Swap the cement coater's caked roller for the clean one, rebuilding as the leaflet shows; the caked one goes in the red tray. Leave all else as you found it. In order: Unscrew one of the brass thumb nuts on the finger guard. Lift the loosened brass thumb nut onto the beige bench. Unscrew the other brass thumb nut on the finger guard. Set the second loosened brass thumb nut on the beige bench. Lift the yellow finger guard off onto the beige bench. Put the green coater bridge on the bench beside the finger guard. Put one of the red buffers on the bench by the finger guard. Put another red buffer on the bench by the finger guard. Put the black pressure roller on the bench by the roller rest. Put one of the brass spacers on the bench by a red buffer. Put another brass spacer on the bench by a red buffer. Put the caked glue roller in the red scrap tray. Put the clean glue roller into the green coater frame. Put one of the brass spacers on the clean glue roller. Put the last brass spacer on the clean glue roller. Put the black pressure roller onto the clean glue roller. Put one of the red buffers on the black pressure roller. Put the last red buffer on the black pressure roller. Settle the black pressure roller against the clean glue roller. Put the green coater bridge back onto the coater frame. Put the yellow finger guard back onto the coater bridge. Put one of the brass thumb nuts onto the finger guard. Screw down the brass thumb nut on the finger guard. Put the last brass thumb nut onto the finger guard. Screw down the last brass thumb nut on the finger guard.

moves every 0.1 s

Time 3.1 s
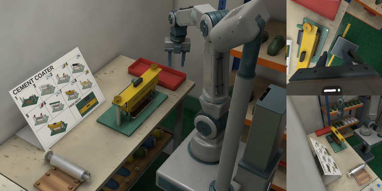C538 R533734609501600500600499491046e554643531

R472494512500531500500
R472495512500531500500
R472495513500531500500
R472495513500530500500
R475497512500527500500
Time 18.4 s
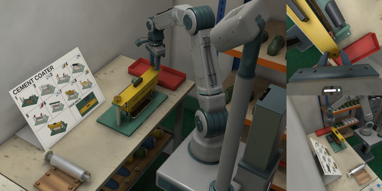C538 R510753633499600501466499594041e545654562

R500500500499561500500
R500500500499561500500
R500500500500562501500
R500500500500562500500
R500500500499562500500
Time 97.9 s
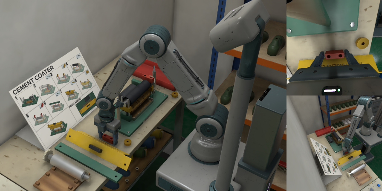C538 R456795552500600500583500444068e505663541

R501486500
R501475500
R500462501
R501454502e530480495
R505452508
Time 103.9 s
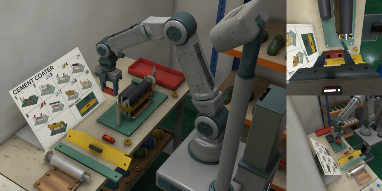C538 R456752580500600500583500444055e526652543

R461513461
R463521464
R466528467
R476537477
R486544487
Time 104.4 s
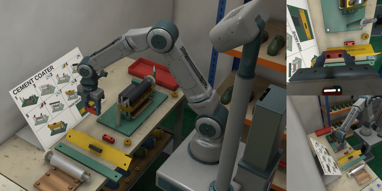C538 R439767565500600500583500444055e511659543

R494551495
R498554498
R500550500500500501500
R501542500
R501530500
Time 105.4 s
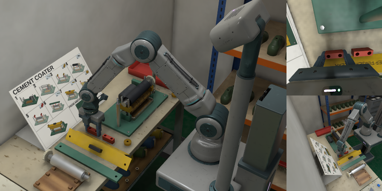C538 R439795564500600500583500444061e497672547

hold
R500499501
R500496501
R500487500e508493502
R500476500
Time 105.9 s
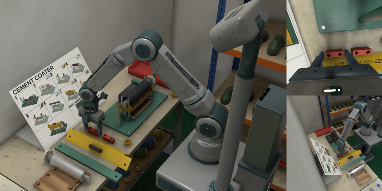C538 R438793564500600500583500444068e498671547

R501462501
R500452500
R500447500
R501447500
R503449502
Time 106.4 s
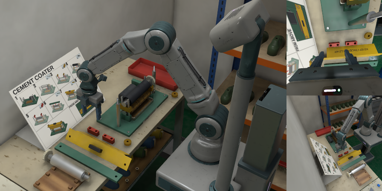C538 R439766564499600500583501444068e509661543

R507452506500500500493
R517459513
R527468521
R536479527
R542488530
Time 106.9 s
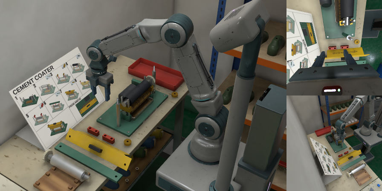C538 R449749572499600500583501444061e523652540

R544494532500500499500
R544499532
R543503532
R543506532
R540511530
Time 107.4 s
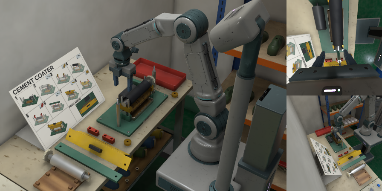C538 R475750589500600500583500444061e535648541

R535515526
R524517518
R513516510
R505510503
R501504501
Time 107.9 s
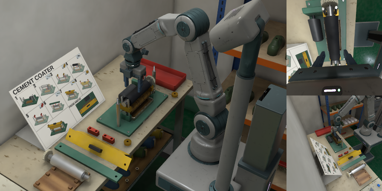C538 R484757596500600500583500444061e536649544

R500500500
hold
hold
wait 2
R506506509
R511514517e499505516
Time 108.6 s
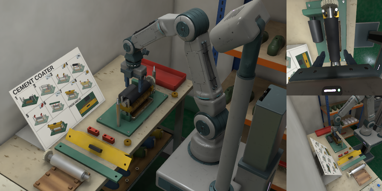C538 R486758598500600500583500444061e536649545

R511522520e496507520
R509526515
R505525508
R502520503500500500500
R500512500
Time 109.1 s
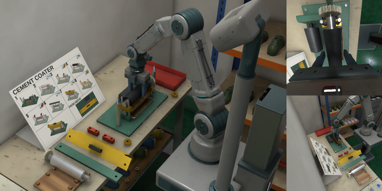C538 R489770603500600500583500444061e533653554

hold
hold
R501499500500500500474
hold
R500500500
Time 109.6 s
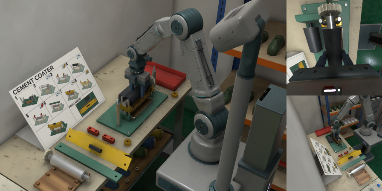C538 R489770603500600500583500444047e533653554

hold
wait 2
R500488500
R500476500
R500465500
R500460500
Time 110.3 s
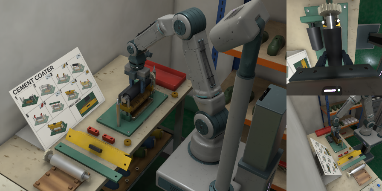C538 R489763603500600500583500444047e535651550

R499455501
R499452498500499500500
R494457491500496500500
R488465481500493500500
R479478469500488500500
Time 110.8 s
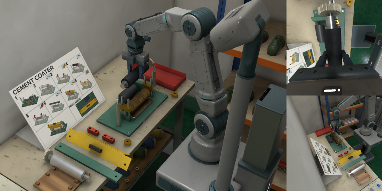C538 R487743601500600500585500447047e542646541

R472488459500484500500
R470498454500483500500
R469504453500482500500
R469509453500482500500
R469512454500482500500
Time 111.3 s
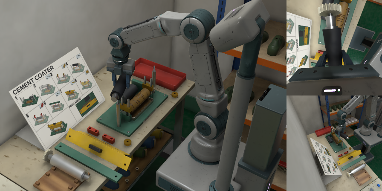C538 R472740579500600500597500474047e539646536

R470513455500483500500
R471514455500483501500
R470513454500483501500
R470514454500482500500
R469513454500482500500
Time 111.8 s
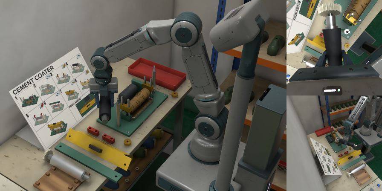C538 R453749553500600500600500509047e529649535

R470513455500483501500e474511502
R470513454499483501500
R470513455499483501500
R470513454500483500500
R470513454500483500500
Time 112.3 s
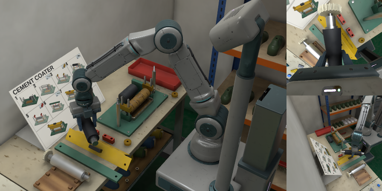C538 R437758529500600500592500540047e514656535

R470514455500482501500
R470515456500482501500
R470515455500483501500
R470516455499483500500
R471519456499484500500
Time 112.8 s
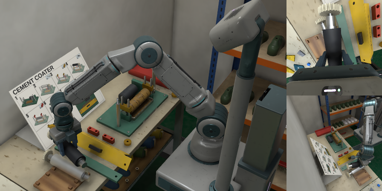C538 R420767505500600500574500567047e495668528

R473522459500484501500
R476526463500486501500
R480527470500488501500
R486525481500493501500e481526492
R493519491500497500500e488518498
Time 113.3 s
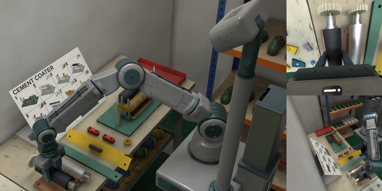C538 R408780489500600500557500582047e481684520

R498510498499499500500e495508500
hold
hold
hold
hold
hold
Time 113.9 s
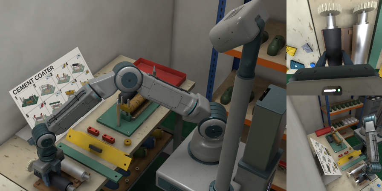C538 R407784487500600499556501583047e480687520

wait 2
R499505501
R497512501
R497514501
R499509501
R501503501
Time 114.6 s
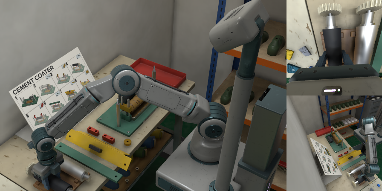C538 R406790488500600499556501583047e478690520

hold
hold
R500500500500500500514
R500499500
hold
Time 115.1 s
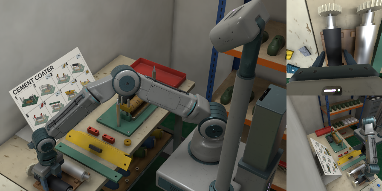C538 R406790488499600500556501583061e478690519

R501497501
R501487501
R501476501500501500500
R505470506500503500500
R510471514500506500500
